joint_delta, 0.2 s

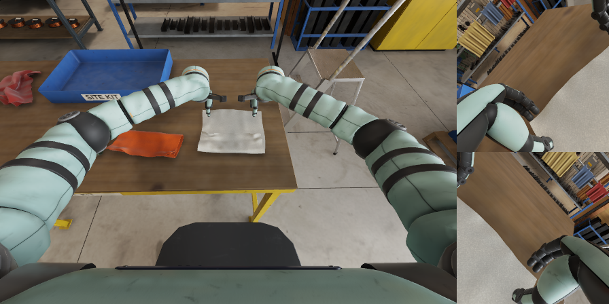R joints 62 32 -56 77 63 -83 80, 597 -99 55, -8 3 -100, 100 0 -8, 36, tips 13 15 104, 18 64 105, 4 64 105. L joints 66 29 -61 75 64 -81 83, 598 75 53, -8 -2 -100, -100 1 8, 36, tips 12 -15 105, 18 -64 105, 3 -63 106. Torso joints 303. Base. Head 0 55. Camera 100 0 556, 52 0 -86, 0 -100 0

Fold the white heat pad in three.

R483492490488422558500500t500500500m500500500 L484491489486423555503499t500500500i500500501 B500500500
